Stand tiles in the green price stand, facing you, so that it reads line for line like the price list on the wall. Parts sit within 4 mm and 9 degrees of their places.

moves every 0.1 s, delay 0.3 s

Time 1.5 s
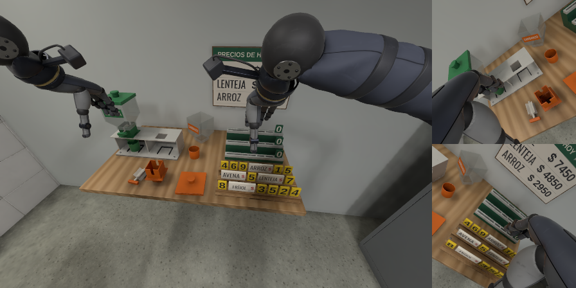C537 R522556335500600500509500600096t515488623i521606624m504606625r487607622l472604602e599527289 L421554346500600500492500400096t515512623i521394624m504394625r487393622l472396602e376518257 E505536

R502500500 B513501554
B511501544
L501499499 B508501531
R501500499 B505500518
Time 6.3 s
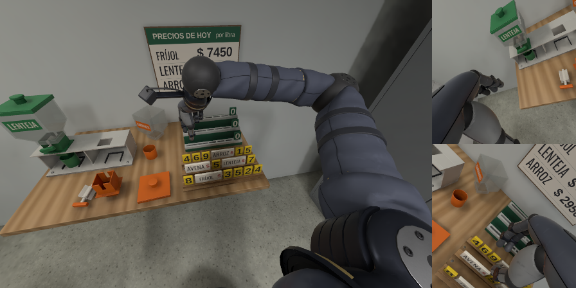C542 R482579352500600500463500593028t515525625i524567626m506568626r490540567l478539559e572544339 L367552278500600500552500414096t515512623i521394624m504394625r487393622l472396602e383515177 E469541

R527524523501504499500
R527524523501505500500i500501500
R526523523500505500500
R524522521500504500500e518507490
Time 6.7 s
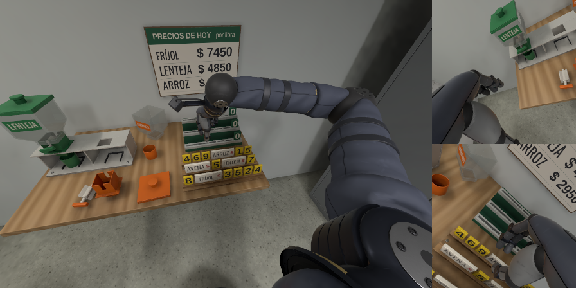C542 R494590363500600500469500595023t515527624i524566626m506566625r490540566l478539559e583550335 L367552278500600500552500414096t515512623i521394624m504394625r487393622l472396602e383515177 E469541

R521519519500504500500e513504492
R518515515500504500500
R512511510500504500500
R507506506501503500500
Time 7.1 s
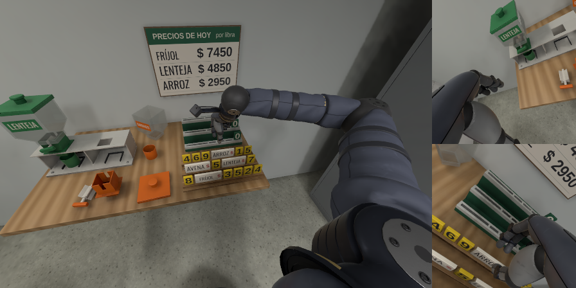C542 R504599371500600500474500597024t515527625i524566625m506566625r490540566l478539559e590554331 L367552278500600500552500414096t515512623i521394624m504394625r487393622l472396602e383515177 E469541

hold
R501500500
R500500500
hold
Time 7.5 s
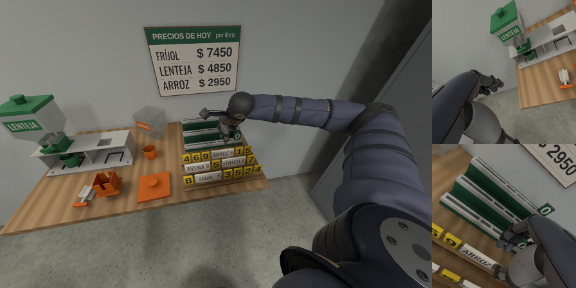C542 R508603375500600500479500598024t515527625i524566625m506566625r490540566l478539559e592555330 L367552278500600500552500414096t515512623i521394624m504394625r487393622l472396602e383516177 E469541

R499504501
R498510504
R497519506
R497529506
R498533505
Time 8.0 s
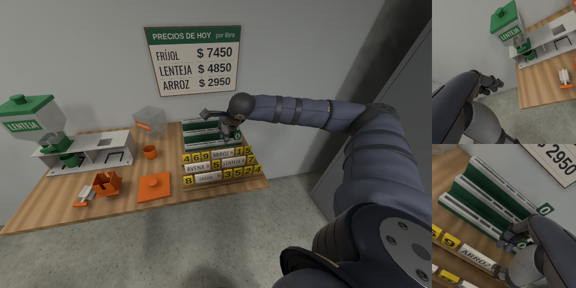C542 R508604376500600500479500598024t515527625i524566625m506566625r490540566l478539559e592556330 L367552278500600500552500414096t515512623i521394624m504394625r487393622l472396602e383516177 E469541

R499531502
R500524500500501500500
R500517500
R500510500
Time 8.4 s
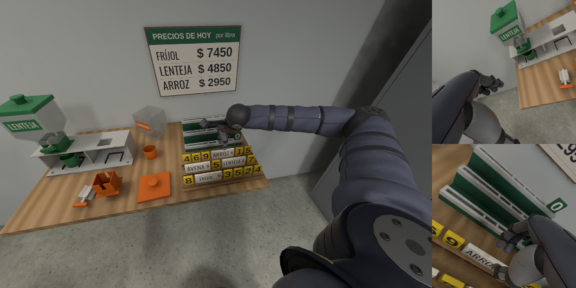C542 R507616378500600500479500598024t515527625i524566625m506566625r490540566l478539559e590559331 L367552278500600500552500414096t515512623i521394624m504394625r487393622l472396602e383516177 E469541

hold
hold
hold
Rt500506500i500495500m500495500
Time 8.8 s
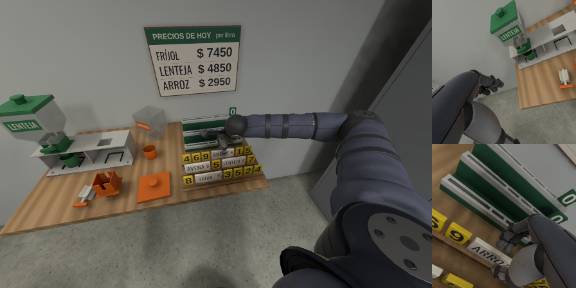C542 R507623378500600500480500598024t515527625i524566625m506566625r490540566l478539559e589561332 L367552278500600500552500414096t515512623i521394624m504394625r487393622l472396602e383516177 E469541

hold
Rt500505500i500494500m500494500
Rt500505500i500494500m500494500
Rt500505500i500494500m500494500
Rt500505500i500494500m500494500
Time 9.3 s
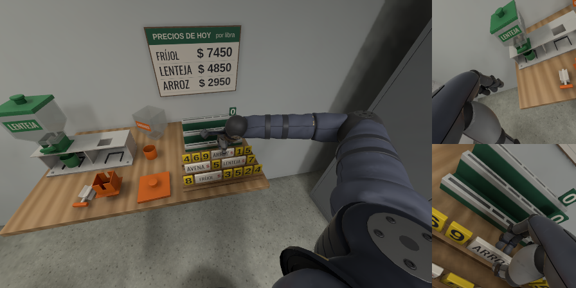C542 R507623378500600500480500598015t515532625i524562626m506562626r490540566l478539559e589561332 L367552278500600500552500414096t515512623i521394624m504394625r487393622l472396602e383516177 E469541

Rt500501500i500494500m500499500
Rt500505498i499498499m500498498
Rt501512496i498496498m500495497r500501498l501501498
Rt502518494i498494497m500493497r500500497
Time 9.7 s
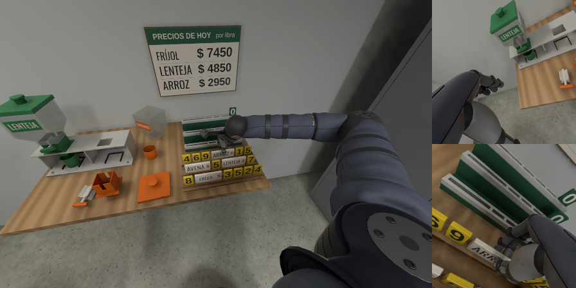C542 R507622378500600500480500598006t515535625i524556626m506556626r490540566l478539559e589561332 L367552278500600500552500414096t515512623i521394624m504394625r487393622l472396602e383516177 E469541

R500496500t502517494i498492497m499493497r500500497l501501497
R500488500m499492496r500500497
R500475500r500500497l500500498
R499462499i499491496r500500497l500500498
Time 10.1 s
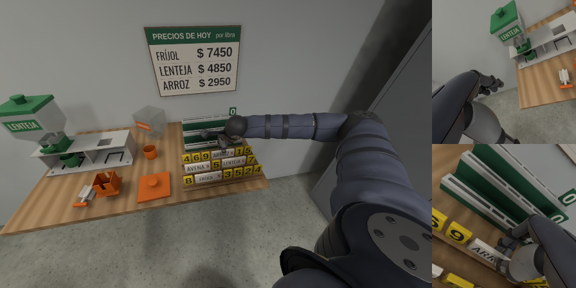C542 R507623378500600500480500598003t515537624i524556626m507556625r490540564l479540557e589561332 L367552278500600500552500414096t515512623i521394624m504394625r487393622l472396602e383516177 E469541

R496455502r500500497l500500498e498484501 Le500501500
R490454506e492482505
R479463513i498492497r500501498l500501498
R466481521501500500500
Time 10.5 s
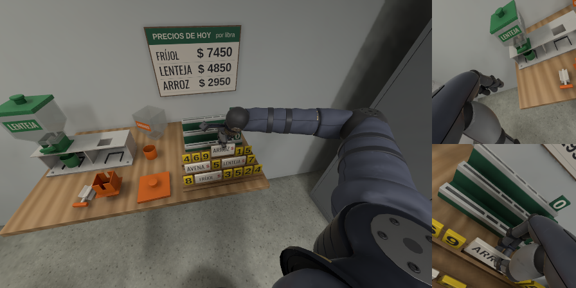C542 R506608378500600500480500598003t515537624i524555625m506556625r490540559l479540554e590556332 L367552278500600500552500414096t515512623i521394624m504394625r487393622l472396602e383516177 E469541

R457496526
R455504527501500500500r499501499l500501499
R458511525
R463519522502500500500
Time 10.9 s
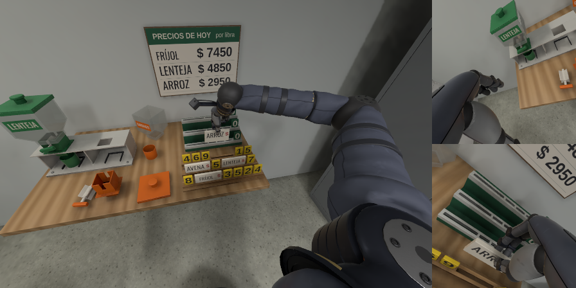C542 R493598386500600501480499598003t515538624i524555625m506556625r491541558l479541552e577552338 L367552278500600500552500414096t515512623i521394624m504394625r487393622l472396602e383515177 E469541

R473526517r500501499l500500499
R485530510501500501500
R495527504
R499520501
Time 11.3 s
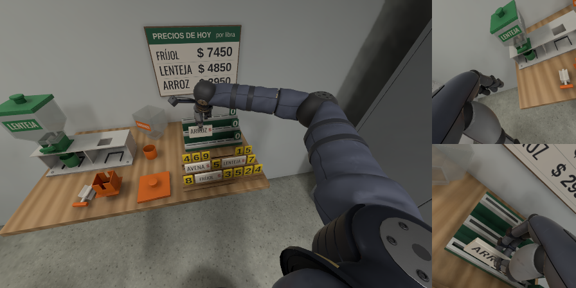C542 R479603395500600502480498598003t515538624i524555625m506556625r490542557l478542551e560555343 L367552278500600500552500414096t515512623i521394624m504394625r487393622l472396602e383515177 E469541

R500512500
hold
hold
hold
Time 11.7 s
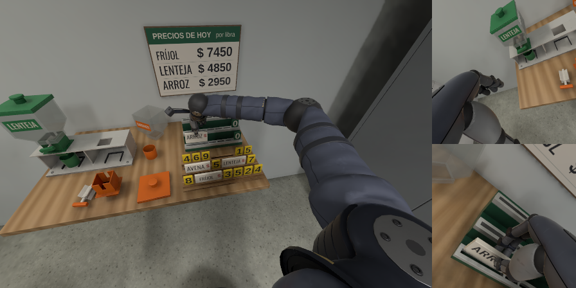C542 R476613396500600502480498598003t515538624i524555625m506556625r490542556l478542551e557559343 L367552278500600500552500414096t515512623i521394624m504394625r487393622l472396602e383515177 E469541

hold
hold
R500501500501500498500
R500503500
R500504500
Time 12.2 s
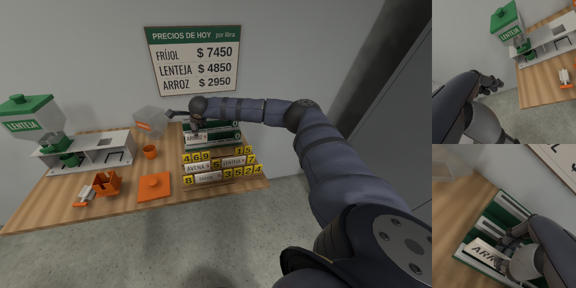C542 R476614396499600502480498598003t515538624i524555625m506556625r490542556l478542551e558559343 L367552278500600500552500414096t515512623i521394624m504394625r487393622l472396602e383515177 E469541

R500505500
R500505500499500500500
R500505500
R500505501499500499500
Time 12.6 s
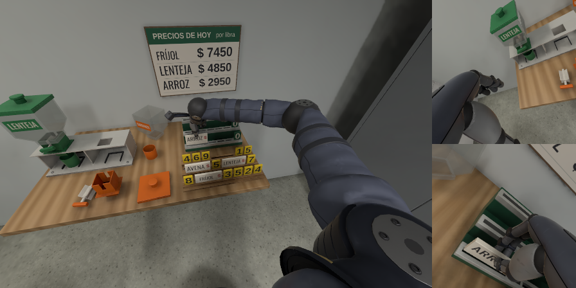C542 R476616397501600503480497598003t515538624i524555625m506556625r490542556l478542551e557560343 L367552278500600500552500414096t515512623i521394624m504394625r487393622l472396602e383515177 E469541

R500506501499500499500
R500506500499500500500
R500504500
hold
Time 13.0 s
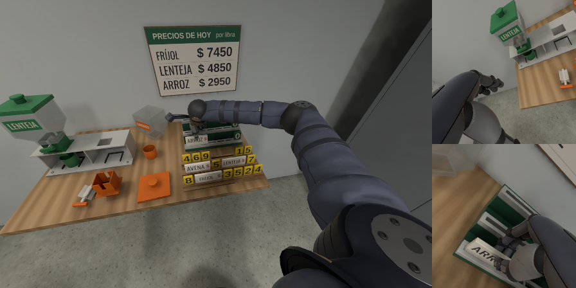C542 R476619397502600501480499598003t515538624i524555625m506556625r490542556l478542551e556561343 L367552278500600500552500414096t515512623i521394624m504394625r487393622l472396602e383515177 E469541

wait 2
Rt501508498i499495499m500496499
Rt501500500i500499500m500499500
Rt500499500i500501500m500501500
Rt500498499i500503499m500503499
Rt500497499i500504499m500504499
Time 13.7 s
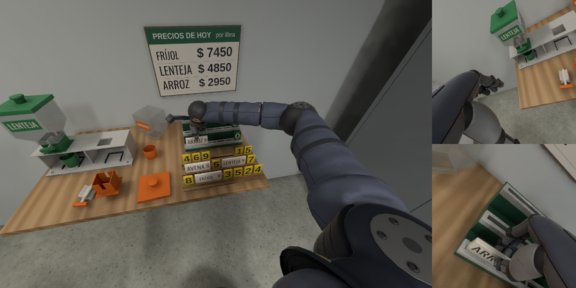C542 R476619397502600501480499598004t515537625i524556626m506556626r490542556l478542551e556561343 L367552278500600500552500414096t515512623i521394624m504394625r487393622l472396602e383515177 E469541

Rt500495500i500506500m500505500r500499502l500499501
Rt500496500r500497503l501497503
Rr500499506l501498505
R500495500m500501500r500500504
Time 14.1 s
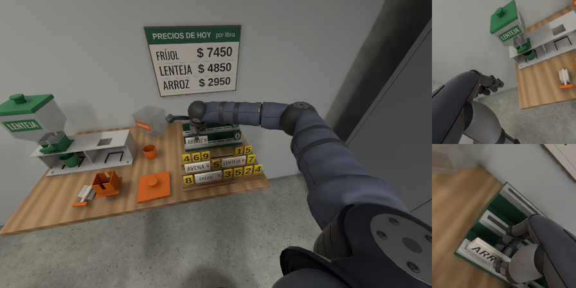C542 R476619397502600501480499598011t515534624i524559625m506559625r490542556l478542551e556561343 L367552278500600500552500414096t515512623i521394624m504394625r487393622l472396602e383515177 E469541

R501486500i499500500r500500503
R507477494r500500502l500500502
R519472485r500500502
R531478476r500500502l500500502
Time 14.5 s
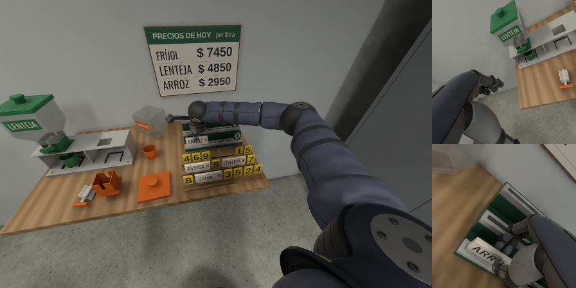C542 R476618397502600501480499598017t515531624i524563626m506562625r490541562l479539556e556560343 L367552278500600500552500414096t515512623i521394624m504394625r487393622l472396602e383515177 E469541

R540490469r500500502
R544499466499500500500r500500502l501500502
R545501465
R545502464
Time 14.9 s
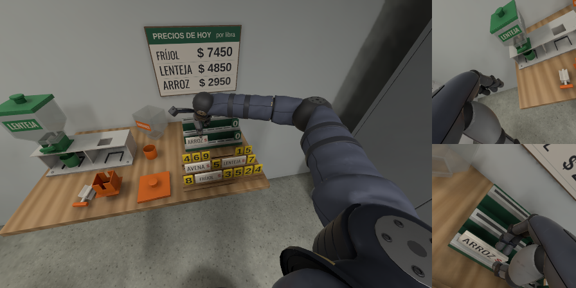C542 R488608388502600502480499598017t515531624i523563626m506563625r490540565l478539558e571556341 L367552278500600500552500414096t515512623i521394624m504394625r487393622l472396602e383515177 E469541

R546502464499500500500
R546502464
R545502464499500501500
R544504465
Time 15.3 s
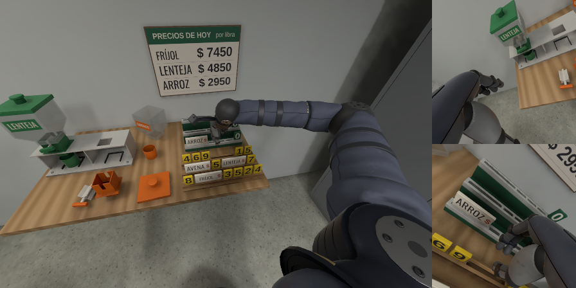C542 R505609375501600501480499598017t515531624i523563626m506563625r490540566l479539559e591557331 L367552278500600500552500414096t515512623i521394624m504394625r487393622l472396602e383515177 E469541

R542508467
R534516474
R521526484
R509528493
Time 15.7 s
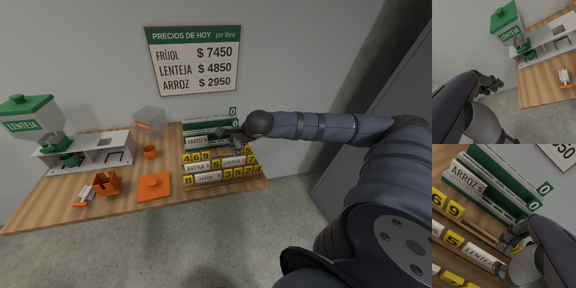C542 R523610360500600501480499598017t515531624i523563626m506563625r490540566l479539559e610558314 L367552278500600500552500414096t515512623i521394624m504394625r487393622l472396602e383515177 E469541

R502522498499500500500
R500513500
hold
R500501500
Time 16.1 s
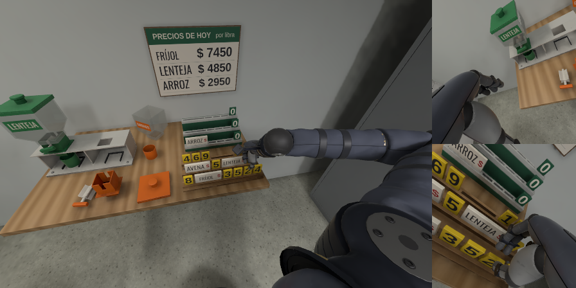C542 R531621354500600500480500598017t515531624i523563626m506563625r490540566l479539559e614558308 L367552278500600500552500414096t515512623i521394624m504394625r487393622l472396602e383515177 E469541

R500500500
hold
Rt500504501i500495500m500495500
hold
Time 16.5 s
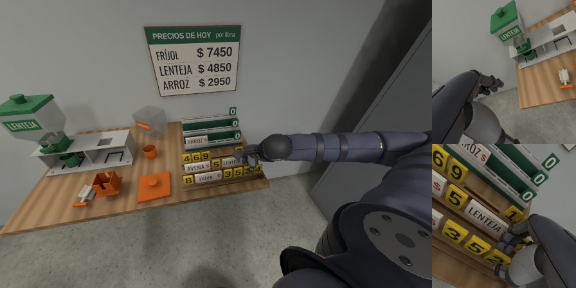C542 R531622354500600500480500598017t515531624i523563626m506563625r490540566l479539559e614558309 L367552278500600500552500414096t515512623i521394624m504394625r487393622l472396602e383515177 E469541

Rt500504500i500494500m500495500
Rt500506500i500494500m500495500
Ri500494500m500495500
Rt500501500i500498500m500499500
Rt500507497i499496498m500497498r500500499
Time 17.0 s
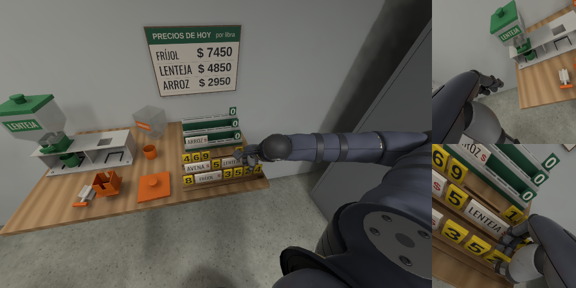C542 R531622354500600500480500598007t515535625i523557626m506557625r490540566l479539559e614558309 L367552278500600500552500414096t515512623i521394624m504394625r487393622l472396602e383515177 E469541

Rt501514495i499494497m499495497r500500497l500500498
Rt502518493i498492496m499493496
Rt502516494r500500497l501500497
R500495500t502516494i498491497m500493496r500500497
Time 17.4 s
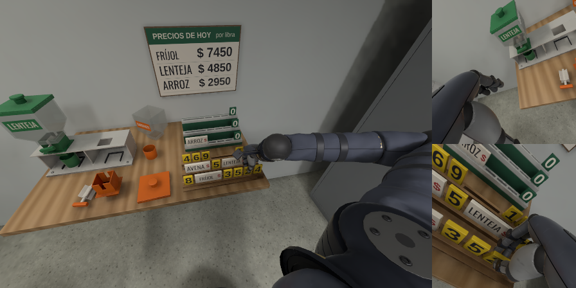C542 R531622354500600500480500598004t515536625i524555626m506555625r490540565l479539559e614558309 L367552278500600500552500414096t515512623i521394624m504394625r487393622l472396602e383515177 E469541

R500487500r500500497l501501498
R500476500r500500497l500500498
R500464500
R497457504r500501497l500500498
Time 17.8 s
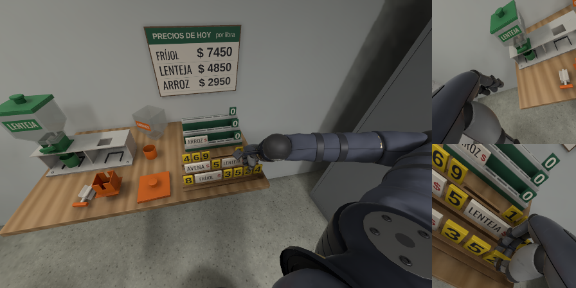C542 R531620354500600500480500598003t515537624i524555626m506555625r490540561l479539556e614558308 L367552278500600500552500414096t515512623i521394624m504394625r487393622l472396602e383515177 E469541

R491456512
R482466523
R474482533r499501498l500501498e474494532 Le500500499
R469495539501500500500e468493535
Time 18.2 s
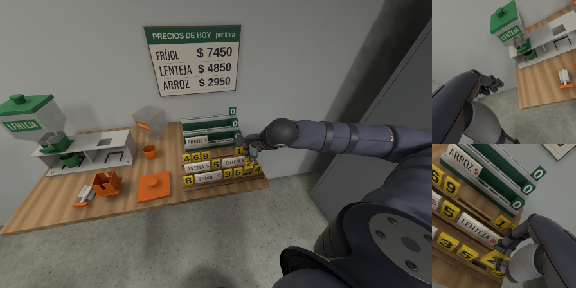C542 R530605355500600500480500598003t515537624i524555626m507555625r490541558l479539553e613557310 L367552278500600500552500414096t515512623i521394624m504394625r487393622l472396602e383515177 E469541

R468500542e466493533
R468503541m499493497r500502499l500501499e467498530
R468502541e466499527
R468503540e464500525
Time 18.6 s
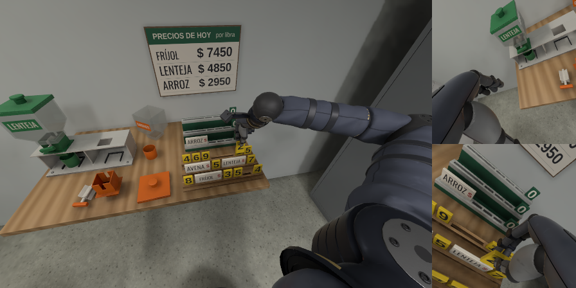C542 R518599371500600500480500598003t515537624i524555626m507555625r490542556l478541551e601554323 L367552278500600500552500414096t515512623i521394624m504394625r487393622l472396602e383515177 E469541

R468503541502500501500e464500522
R470508539e465503519
R474516535e466504516
R481524526
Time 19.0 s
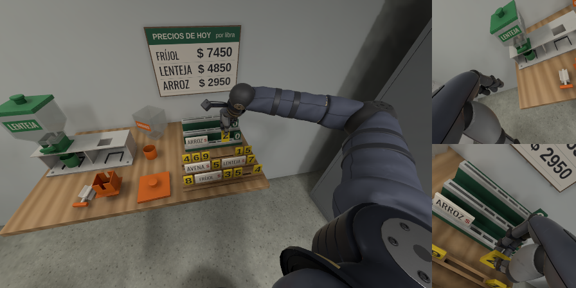C542 R504600389500600501480499598003t515537624i524555626m506555625r490543556l478541551e585554334 L367552278500600500552500414096t515512623i521394624m504394625r487393622l472396602e383516177 E469541

R489528515502500500500
R496526506
R500520501
R501513500
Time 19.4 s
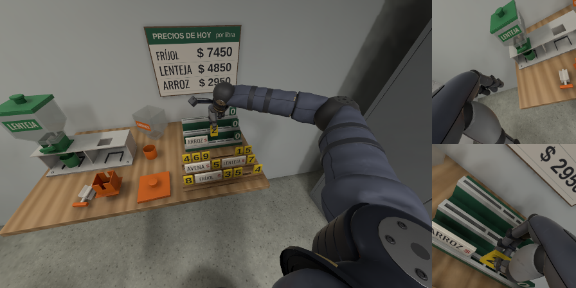C542 R495606400500600501480499598003t515537624i524555626m506555625r490543556l478541551e574556339 L367552278500600500552500415096t515512623i521394624m504394625r487393622l472396602e383515177 E469541

hold
hold
hold
hold
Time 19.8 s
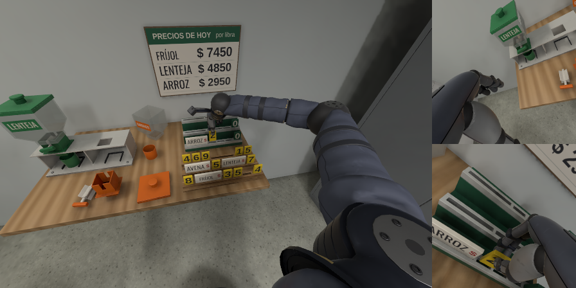C542 R495614401500600503480497598003t515537624i524555626m506555625r490543556l478541551e573559340 L367552278500600500552500414096t515512623i521394624m504394625r487393622l472396602e383515177 E469541

R500501500500501501500
R500502500
R500503500499502501500
R500504500
R500505500
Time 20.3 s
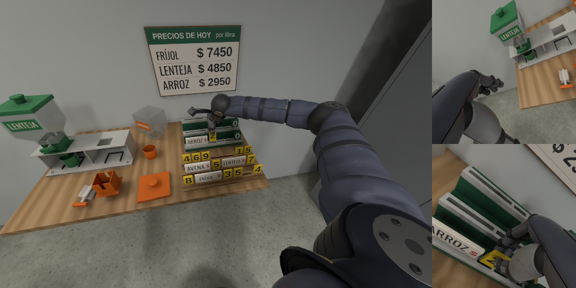C542 R495614401499600503480497598003t515537624i524555626m506555625r490543556l478541551e573559340 L367552278500600500552500414096t515512623i521394624m504394625r487393622l472396602e383515177 E469541

R500505500
R500505500
R500505500
R500506500
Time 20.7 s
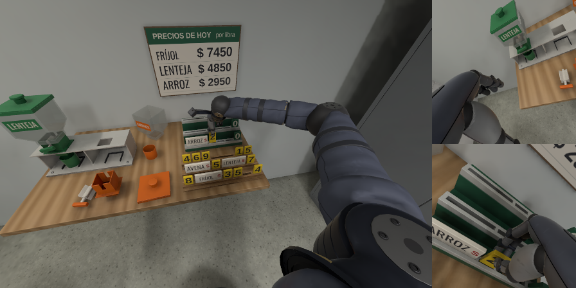C542 R495616401498600502482498598003t515537624i524555626m506555625r490543556l478541551e573560340 L367552278500600500552500414096t515512623i521394624m504394625r487393622l472396602e383515177 E469541

R500506499
R500504499
R500502500
hold
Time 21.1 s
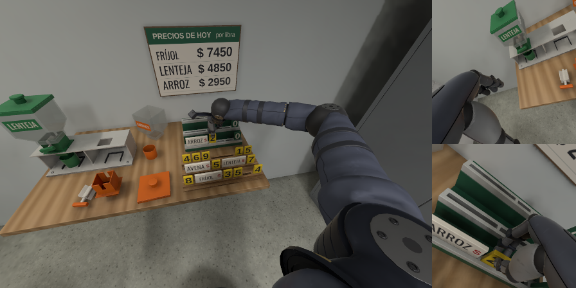C542 R495619401498600502482498598003t515537624i524555626m506555625r490543556l478541551e573561340 L367552278500600500552500414096t515512623i521394624m504394625r487393622l472396602e383515177 E469541

hold
Rt502512496i498493497m500494497
Rt501504499i499497499m500498499
Rt500499500i500501500m500501500
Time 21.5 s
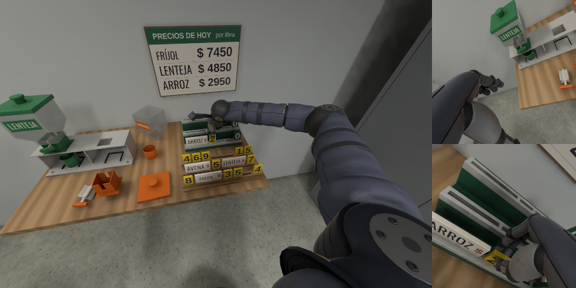C542 R495619401498600502482498598003t515537624i524555626m506555625r490543556l478541551e572561340 L367552278500600500552500414096t515512623i521394624m504394625r487393622l472396602e383515177 E469541

Rt500498500i500502500m500502500
Rt500497500i500503500m500503500
Rt500496500i500504500m500504500
Rt500496500i500506500m500505500r500498504l500499503
Rt500498500
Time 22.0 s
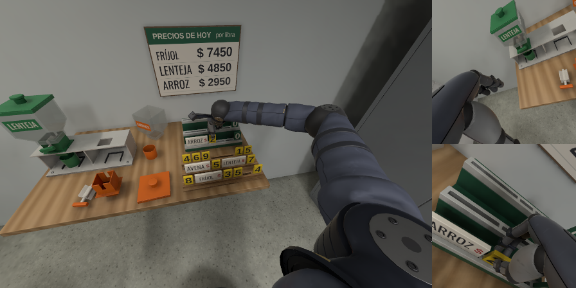C542 R495619401498600502482498598008t515534624i524557626m506558625r490543556l478541551e572561340 L367552278500600500552500414096t515512623i521394624m504394625r487393622l472396602e383515177 E469541

Rr500498507l501498506
Rr500499504l501499503
R500498500r500500504
R500491500r500500502l500500502
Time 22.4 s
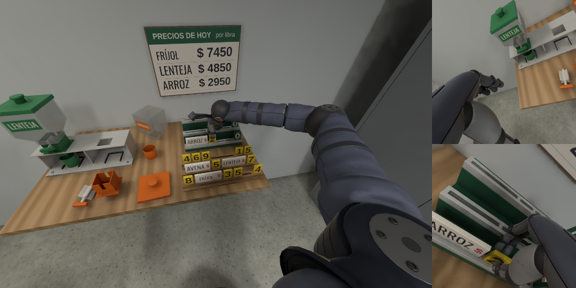C542 R495620401498600502482498598017t515531624i524563626m506562625r490541560l478540555e572561340 L367552278500600500552500414096t515512623i521394624m504394625r487393622l472396602e383515177 E469541

R500483498r500500502
R497476488r500500502
R494474476l501500502
R490483463500499500500
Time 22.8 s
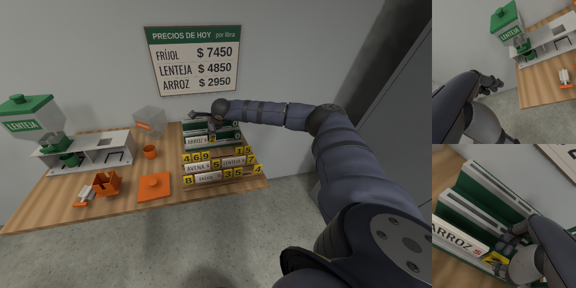C542 R495615400498600502482498598017t515531624i524563626m506563625r490541565l478539558e573560339 L367552278500600500552500414096t515512623i521394624m504394625r487393622l472396602e383515177 E469541

R488496455499499499500
R487509455498498498500r500499500
R488517461
R493524475498499499500
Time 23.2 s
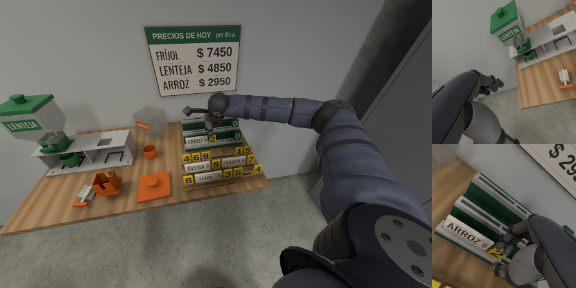C542 R490609384499600502481498598017t515531624i524563626m506563625r490541566l479539560e575557339 L367552278500600500552500414096t515512623i521394624m504394625r487393622l472396602e383515177 E469541

R497527488
R499523496
R500516499
R500508500
